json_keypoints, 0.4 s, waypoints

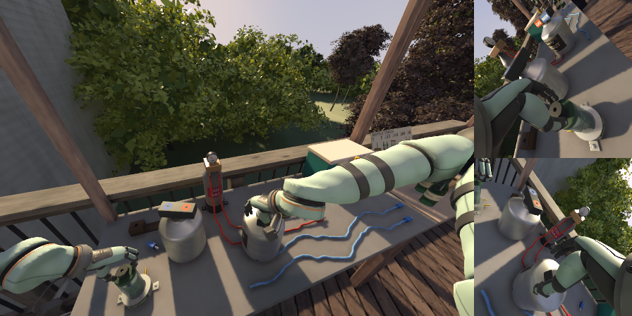R 379 -143 271, 0 0 -100, 93 36 0, 63, tips 12 1 104, 20 77 105, 5 77 106. L 385 244 152, -1 0 -100, -56 83 0, 35, tips 13 -16 104, 20 -63 105, 6 -63 105. Base. Camera 112 -20 666, 83 -19 -53, -21 -98 1
{"right": {"points": [378.8, -142.9, 391.5, 340.1, -157.7, 271.4, 417.7, -127.5, 271.5], "thumb": [12.3, 1.4, 104.2], "index": [19.6, 77.4, 105.2], "middle": [5.1, 77.3, 105.6]}, "left": {"points": [386.0, 244.1, 272.1, 369.8, 266.8, 152.2, 400.6, 221.5, 152.0], "thumb": [12.6, -15.6, 104.1], "index": [19.9, -62.7, 105.4], "middle": [5.5, -63.0, 105.3]}, "base": [0.0, 0.0, 0.000]}

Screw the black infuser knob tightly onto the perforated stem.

{"right": {"points": [378.9, -142.0, 392.5, 340.4, -156.9, 272.3, 418.0, -126.8, 272.6], "thumb": [12.3, 1.6, 104.2], "index": [19.6, 77.2, 105.3]}, "left": {"points": [386.7, 246.6, 273.1, 367.6, 266.2, 153.1, 405.2, 226.7, 153.1], "thumb": [12.8, -15.5, 104.1], "index": [19.9, -62.8, 105.4], "middle": [5.5, -63.1, 105.3]}}
